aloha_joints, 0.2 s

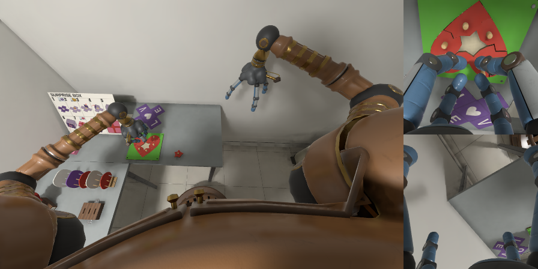R joints 67 79 -85 113 82 -99 -45, 610 -371 1130, 0 0 -100, 0 100 0, 195, tips 0 -110 179, 109 0 179, 0 109 179, -109 0 179. L joints 66 62 -104 111 59 -88 -1, 576 297 902, 1 0 -100, -65 76 0, 25, tips 0 22 179, 22 0 179, 0 -22 179, -22 0 179. Torso joints 460. Base. Camera 101 -13 1686, 47 -9 -88, -19 -98 0
[1.160, 1.090, -1.820, 1.946, 1.024, -1.532, -0.010, 0.13, 0.000, 0.022, 0.179, 0.022, 0.000, 0.179, 0.000, -0.022, 0.179, -0.022, 0.000, 0.179, 1.174, 1.372, -1.476, 1.979, 1.424, -1.734, -0.787, 1.00, 0.000, -0.110, 0.179, 0.109, 0.000, 0.179, 0.000, 0.109, 0.179, -0.109, 0.000, 0.179, 0.460, 0.000, 0.000, 0.000]

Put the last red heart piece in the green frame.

[1.113, 1.079, -1.842, 2.014, 1.016, -1.558, 0.028, 0.13, 0.000, 0.022, 0.179, 0.022, 0.000, 0.179, 0.000, -0.022, 0.179, -0.023, 0.000, 0.179, 1.174, 1.373, -1.475, 1.979, 1.424, -1.734, -0.787, 1.00, 0.000, -0.110, 0.179, 0.109, 0.000, 0.179, 0.000, 0.109, 0.179, -0.109, 0.000, 0.179, 0.459, 0.000, 0.000, 0.000]
